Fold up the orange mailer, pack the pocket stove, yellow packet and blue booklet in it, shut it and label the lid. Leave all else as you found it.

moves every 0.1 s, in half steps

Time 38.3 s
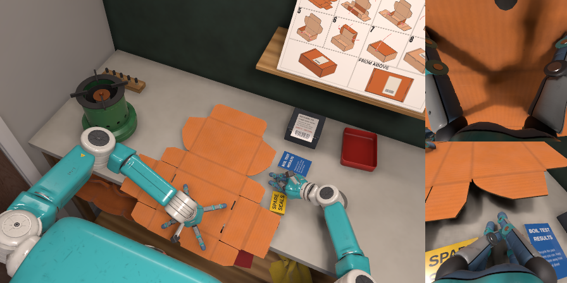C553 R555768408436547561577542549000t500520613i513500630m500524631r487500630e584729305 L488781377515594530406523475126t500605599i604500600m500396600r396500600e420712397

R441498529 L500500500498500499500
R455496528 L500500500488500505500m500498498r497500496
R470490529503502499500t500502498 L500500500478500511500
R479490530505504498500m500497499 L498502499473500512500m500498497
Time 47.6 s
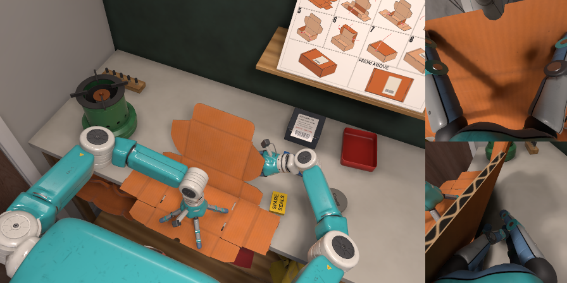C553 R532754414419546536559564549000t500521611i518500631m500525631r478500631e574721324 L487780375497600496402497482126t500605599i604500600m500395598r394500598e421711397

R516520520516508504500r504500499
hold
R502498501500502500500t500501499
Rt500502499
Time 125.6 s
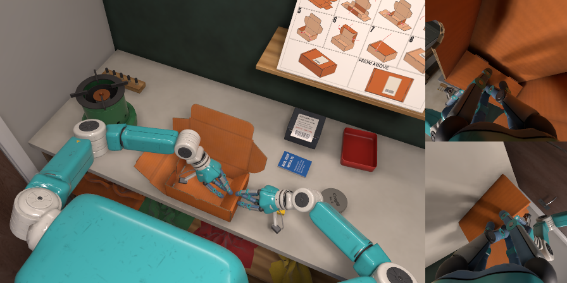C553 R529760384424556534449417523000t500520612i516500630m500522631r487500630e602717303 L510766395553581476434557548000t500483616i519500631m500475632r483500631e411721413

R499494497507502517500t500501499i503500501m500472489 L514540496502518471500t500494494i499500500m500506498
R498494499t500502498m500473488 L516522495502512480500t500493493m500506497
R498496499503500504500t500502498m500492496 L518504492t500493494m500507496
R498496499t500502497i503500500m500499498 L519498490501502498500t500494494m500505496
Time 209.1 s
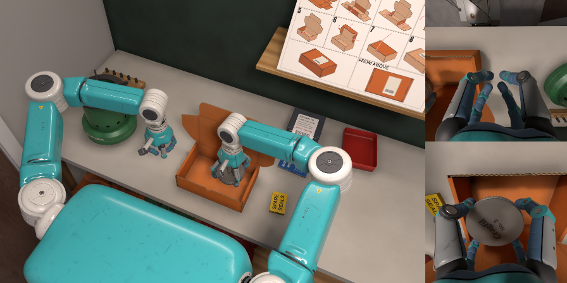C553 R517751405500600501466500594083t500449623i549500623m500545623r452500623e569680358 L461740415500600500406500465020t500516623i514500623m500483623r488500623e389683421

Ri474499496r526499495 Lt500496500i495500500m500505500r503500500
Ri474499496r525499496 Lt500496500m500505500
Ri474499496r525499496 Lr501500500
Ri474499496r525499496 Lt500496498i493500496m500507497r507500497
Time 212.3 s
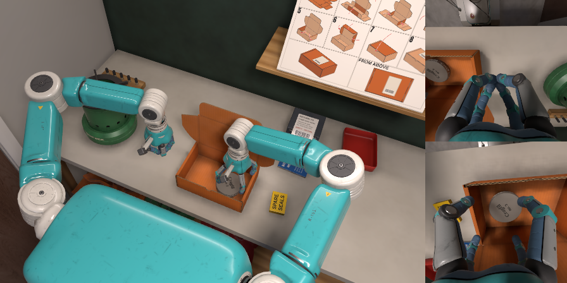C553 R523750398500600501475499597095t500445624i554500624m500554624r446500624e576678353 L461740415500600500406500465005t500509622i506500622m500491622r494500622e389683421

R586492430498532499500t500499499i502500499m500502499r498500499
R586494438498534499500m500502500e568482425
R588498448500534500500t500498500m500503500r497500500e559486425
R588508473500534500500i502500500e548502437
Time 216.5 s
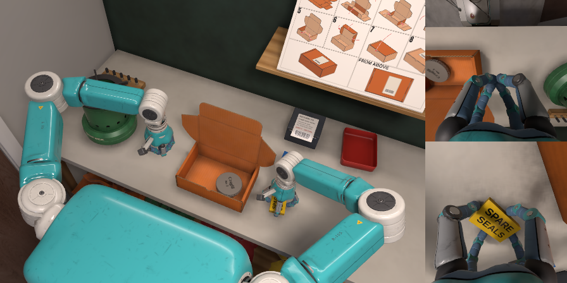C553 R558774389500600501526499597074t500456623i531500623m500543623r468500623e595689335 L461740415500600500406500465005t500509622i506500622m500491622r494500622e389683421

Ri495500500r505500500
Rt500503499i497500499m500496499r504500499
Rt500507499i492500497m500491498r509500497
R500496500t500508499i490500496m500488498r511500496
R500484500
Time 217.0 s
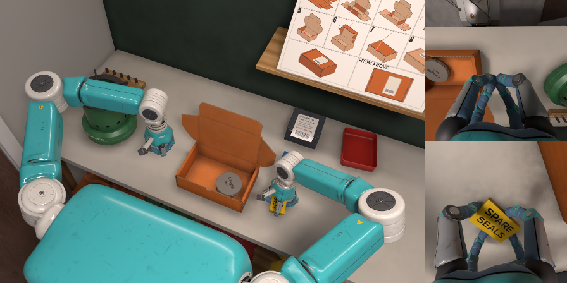C553 R558773389500600500526500597071t500457623i529500623m500541623r470500623e595689336 L461740415500600500406500465005t500509622i506500622m500491622r494500622e389683421

R497464496500498500500i490500497
R488436484500488500500e502456488
R479412472500480500500e504444480
R468404471500476500500
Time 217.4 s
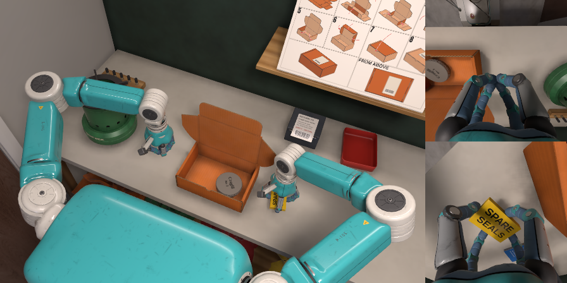C553 R555758386500600501516499599071t500457623i529500623m500541623r470500623e596681333 L461740415500600500406500465005t500509622i506500622m500491622r494500622e389683421

R456414481500474500500
R435446499498474499500
R414478515498474499500
R406496535500474500500e443500571
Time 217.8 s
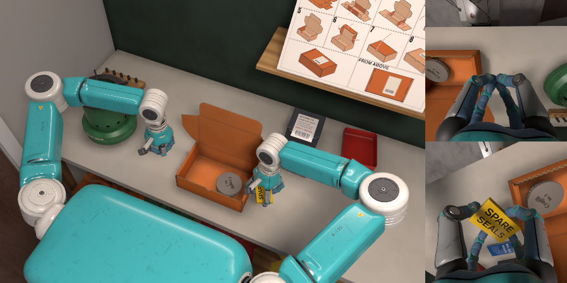C553 R539749387500600500496500600071t500457623i529500623m500541623r470500623e591675337 L461740415500600500406500465005t500509622i506500622m500491622r494500622e389683421

R408498552500476500500
R409498558500476500500
R409498558502476501500
R410498553502476501500
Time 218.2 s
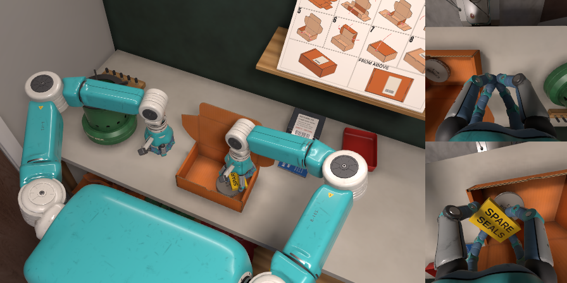C553 R519749400500600500478500598071t500457623i529500623m500541623r470500623e575677353 L461740415500600500406500465005t500509622i506500622m500491622r494500622e389683421

R411498550500478500500e417512553
R418500551500482500500e416512545
R427502554502486501500e420520538
R440506556502492501500e425520530
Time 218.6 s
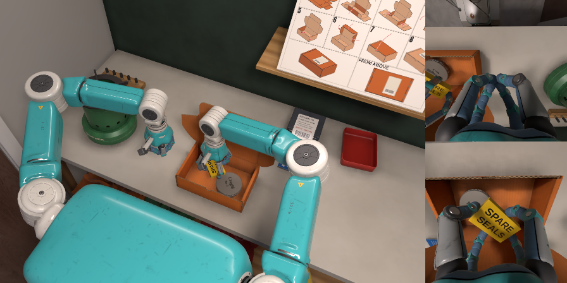C553 R502750412500600500466500594070t500457623i529500623m500541623r471500623e557681364 L461740415500600500406500465005t500509622i506500622m500491622r494500622e389683421

R453508552
R473504533
hold
hold
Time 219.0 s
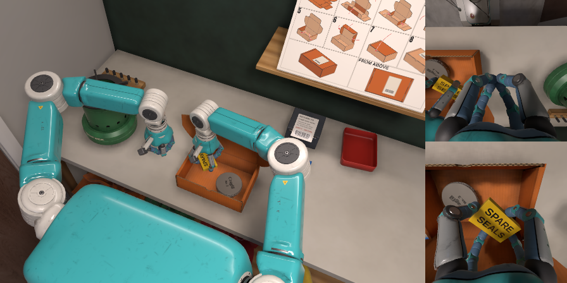C553 R498751418500600500465500594070t500457623i529500623m500541623r471500623e547684367 L461740415500600500406500465005t500509622i506500622m500491622r494500622e389682421

hold
R499536497
R499572497
R499584497
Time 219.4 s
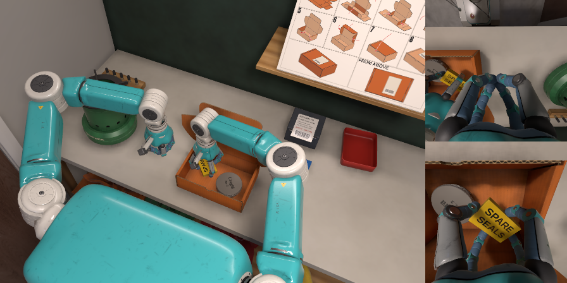C553 R498762418500600500466500594070t500457623i529500623m500541623r471500623e547689367 L461740415500600500406500465005t500509622i506500622m500491622r494500622e389683421

R500574500
R499554497
R499530497500500500500t500505499i493500498m500492499r507500498
R499512497t500502500i498500500m500497500r503500500
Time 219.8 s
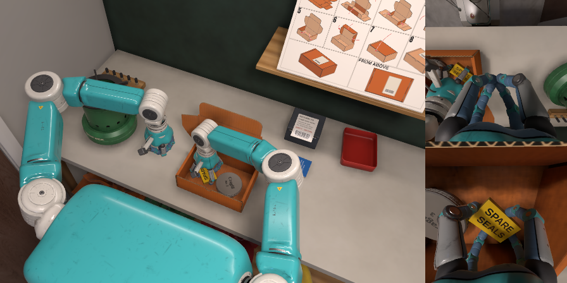C553 R498773417500600500466500594071t500457623i529500623m500541623r470500623e545697368 L461740415500600500406500465005t500509622i506500622m500491622r494500622e389683421

Rt500499500i501500500m500501500r499500500
Rt500498500i502500500m500502500r498500500
Rt500497500i503500500m500504500r497500500
Rt500496500i504500500m500505500r496500500
Rt500491500i518500500m500511500r482500500
Rt500494500m500512500
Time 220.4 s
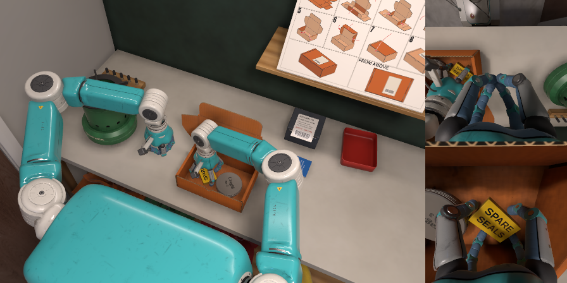C553 R498773417500600500466500594082t500451623i536500623m500547623r464500624e545697368 L461740415500600500406500465005t500509622i506500622m500491622r494500622e389683421

Rt500499500m500511500r485500500
Rm500502500r491500499
Rm500496500r497500499
Rm500494500
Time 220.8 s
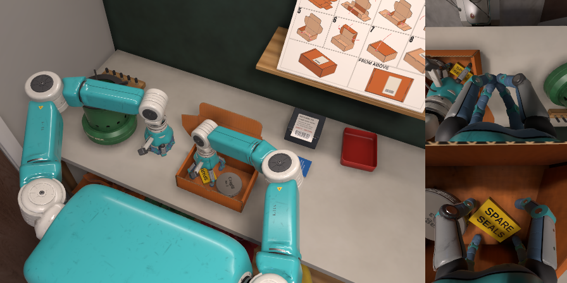C553 R498773417500600500466500594091t500450623i549500623m500554623r449500623e545697368 L461740415500600500406500465005t500509622i506500622m500491622r494500622e389683421

Rr501500500
hold
hold
R498480499
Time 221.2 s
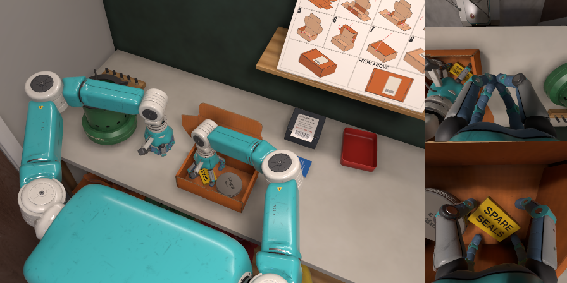C553 R498773417500600500466500594087t500450623i549500623m500550623r450500623e545697368 L461740415500600500406500465005t500509622i506500622m500491622r494500622e389683421

R499458497e504472500
R500438496e507458499
R499428493e508454498 Le500500500
R497422494
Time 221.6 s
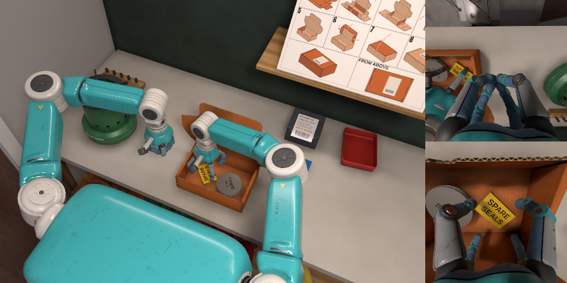C553 R498761417500600500465500594086t500450623i549500623m500550623r450500623e547689367 L461740415500600500406500465005t500509622i506500622m500491622r494500622e389682421

R501428489500498500500t500496500i505500500m500505500r495500500
R534452471500490500500t500487500i514500500m500513500r487500500
R566480449500482500500t500484500i516500500m500516500r484500500
R583492440500478500500e593482462
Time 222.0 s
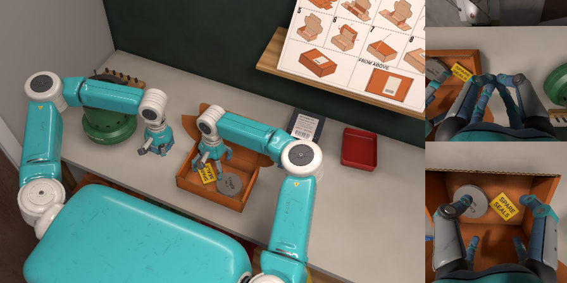C553 R504751411500600501459499591108t500439623i560500623m500560623r440500623e557682364 L461740415500600500406500465005t500509622i506500622m500491622r494500622e389683421

R585494439498476499500e587480456
R583494440498476499500
R581492439499476502500
R583492440499476502500
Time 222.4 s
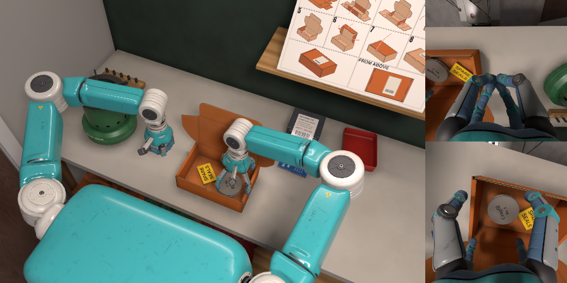C553 R523750398500600501443499582119t500433623i566500623m500566623r434500623e577679353 L461740415500600500406500465005t500509622i506500622m500491622r494500622e389683421

R583494443498476499500
R585496448498476499500e564488432
R588498452500476500500
R590500456500476500500
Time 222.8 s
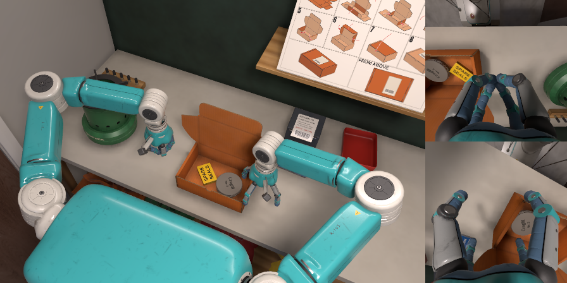C553 R542750386500600501429499570119t500433623i566500623m500566623r434500623e591677337 L461740415500600500406500465005t500509622i506500622m500491622r494500622e389683421

R591502463498476499500
R591506488498474499500
R590510515499474502500
R578514545499474502500
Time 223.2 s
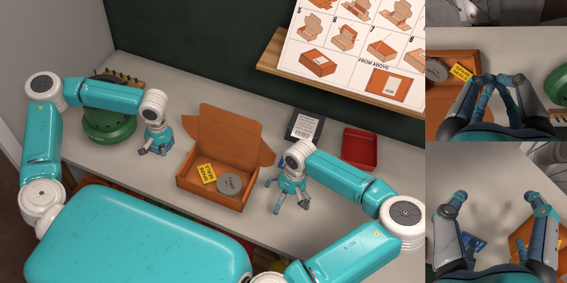C553 R562752384499600500417500556119t500433623i566500623m500566623r434500623e600679325 L461740415500600500406500465005t500509622i506500622m500491622r494500622e389683421

R566516568500476500500e489520528
R551520582501484498500e477524551
R542522586e469526556
R530526587
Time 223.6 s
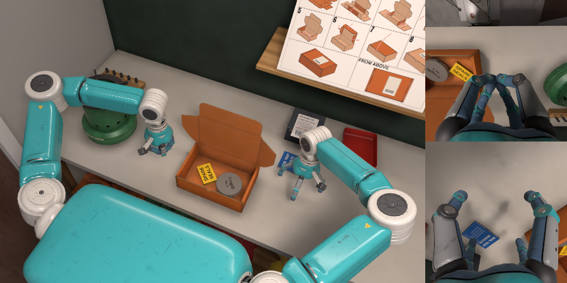C553 R575756400500600500411500545119t500433623i566500623m500566623r434500623e596684334 L461740415500600500406500465005t500509622i506500622m500491622r494500622e389683421

R516528588500500500500
R490528581
R474528565
R479514539
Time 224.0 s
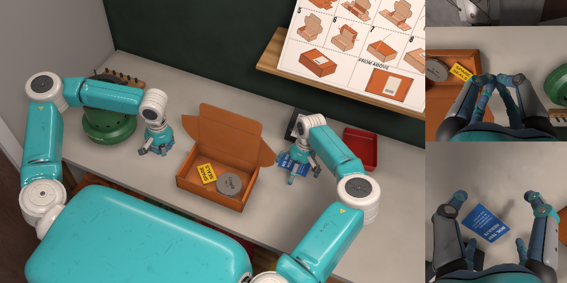C553 R574763418499600499411500545119t500433623i566500623m500566623r434500623e584693348 L461740415500600500406500465005t500509622i506500622m500491622r494500622e389683421

R492502511
hold
hold
R502518508
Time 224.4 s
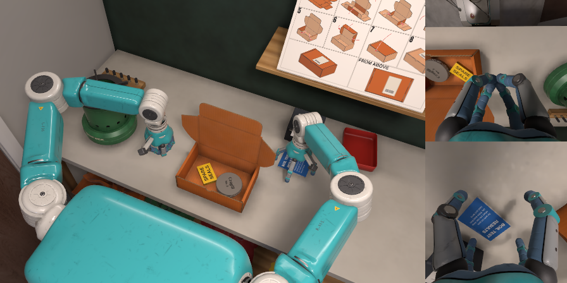C553 R574764419500600500411500545119t500433623i566500623m500566623r434500623e583694350 L461740415500600500406500465005t500509622i506500622m500491622r494500622e389683421

R506536519
R509532525
R511516526503500499500
R508516515
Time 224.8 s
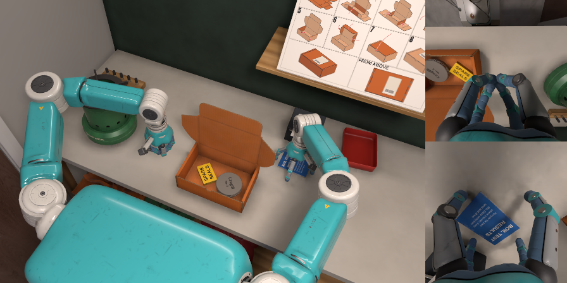C553 R576771424500600500411500545119t500433623i566500623m500566623r434500623e577700354 L461740415500600500406500465005t500509622i506500622m500491622r494500622e389683421

R501518503
R493512487e506498497
R490502476
R488496471 L499498497
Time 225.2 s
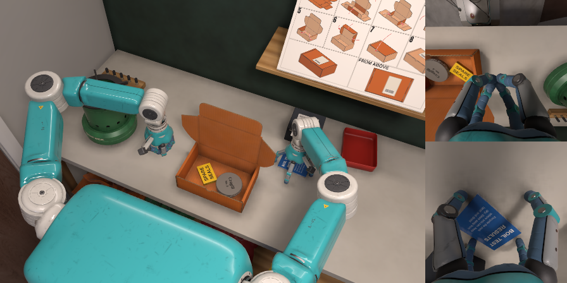C553 R575773423500600501411500545119t500433623i566500623m500566623r434500623e578700353 L461740415500600500406500465005t500509622i506500622m500491622r494500622e389682421

R488498475
R501494503
R511492526
R508494523
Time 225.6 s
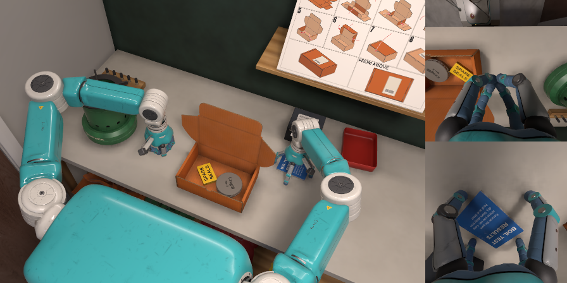C553 R575773423500600501411500545119t500433623i566500623m500566623r433500623e578700353 L461740415500600500406500465005t500509622i506500622m500491622r494500622e389683421

R503496506
hold
hold
R503504504
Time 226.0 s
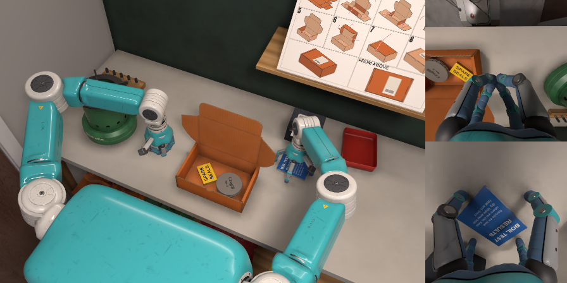C553 R575773424500600501411500545119t500433623i566500623m500566623r433500623e577700354 L461740415500600500406500465005t500509622i506500622m500491622r494500622e389683421

R505508507
R504506505499498502500
hold
hold
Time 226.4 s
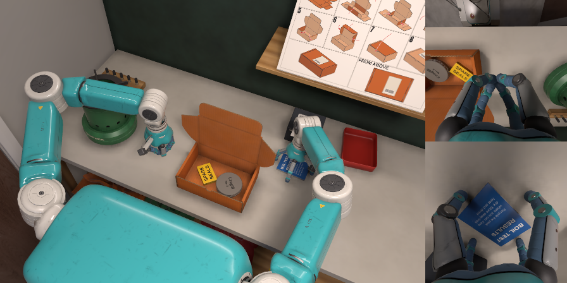C553 R576774425500600501411500545120t500433623i566500623m500566623r434500623e575702355 L461740415500600500406500465005t500509622i506500622m500491622r494500622e389683421

R499502497
hold
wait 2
R499504497t500506500i496500500m500496500r505500500
Rt500507500i495500500m500495500
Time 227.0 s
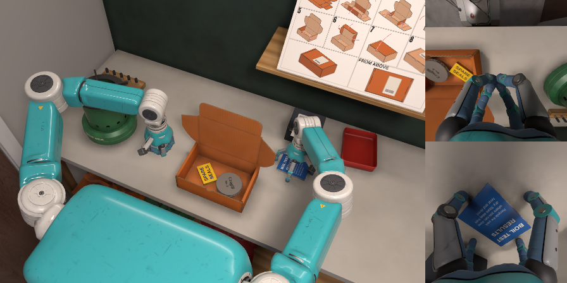C553 R576774425500600501411500545116t500436623i564500623m500565623r434500623e575702355 L461740415500600500406500465005t500509622i506500622m500491622r494500622e389683421

Ri495500500m500495500r506500500
Ri494500500m500494500r507500500
Ri494500500m500494500r507500501
Rt500503500i494500500m500493500r508500501
Rt500498500i494500500m500493500r508500501
Ri494500500m500493501
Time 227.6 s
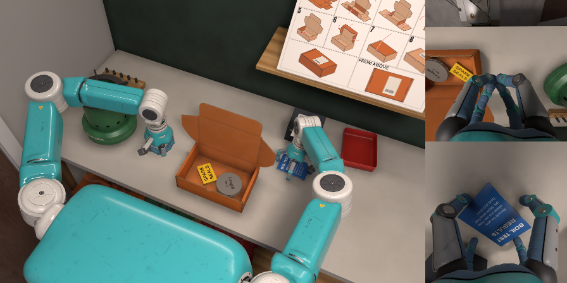C553 R576774425500600501411499545106t500439623i556500623m500558622r439500622e575702355 L461740415500600500406500465005t500509622i506500622m500491622r494500622e389683421

R499506497i493500500m500493501r508500501
Ri493500501m500493501r508500501
Ri493500501r508500501
R500504496m500494501
